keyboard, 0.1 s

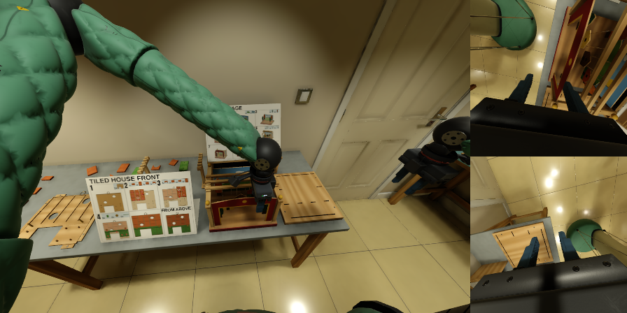R 578 430 345, 0 100 0, 9 0 -100, 40. L 75 472 314, 0 100 0, -9 0 100, 61. Base. Camera 722, 0 65 76, 100 0 0

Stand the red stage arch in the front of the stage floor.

L> d1 r13 s16 z40
